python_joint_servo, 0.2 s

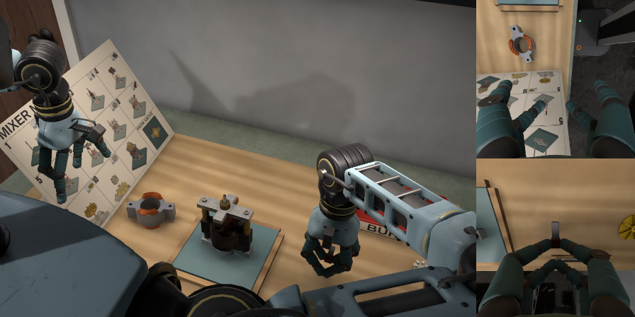R joints 95 66 -108 110 -90 79 -43, 430 -287 96, -6 1 -100, -6 -100 -1, 8, tips 18 -12 129, 19 12 130, -19 5 130, -19 -5 130. L joints 102 59 -93 123 -81 92 -119, 392 193 211, 0 -1 -100, -100 6 0, 112, tips 19 64 132, 19 -71 129, -19 -24 131, -19 24 131. Torso joints 755. Base. Camera -116 -324 780, 72 27 -64, 34 -94 -1
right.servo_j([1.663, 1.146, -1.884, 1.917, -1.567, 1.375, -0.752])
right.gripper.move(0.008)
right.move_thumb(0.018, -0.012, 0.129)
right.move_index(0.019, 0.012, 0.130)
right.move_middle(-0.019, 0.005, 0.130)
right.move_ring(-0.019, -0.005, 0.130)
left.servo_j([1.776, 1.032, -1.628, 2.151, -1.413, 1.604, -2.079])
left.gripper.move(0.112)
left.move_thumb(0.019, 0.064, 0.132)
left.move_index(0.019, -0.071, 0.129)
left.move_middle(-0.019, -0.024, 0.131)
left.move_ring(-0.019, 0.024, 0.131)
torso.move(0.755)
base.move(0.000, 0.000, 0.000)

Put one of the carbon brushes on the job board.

right.servo_j([1.631, 1.081, -1.914, 1.592, -1.517, 1.344, -1.017])
right.gripper.move(0.000)
right.move_thumb(0.018, 0.006, 0.120)
right.move_index(0.019, -0.016, 0.113)
right.move_middle(-0.019, -0.021, 0.111)
right.move_ring(-0.019, 0.021, 0.111)
left.servo_j([1.777, 1.031, -1.627, 2.150, -1.412, 1.605, -2.079])
left.move_thumb(0.019, 0.064, 0.131)
left.move_middle(-0.019, -0.024, 0.132)
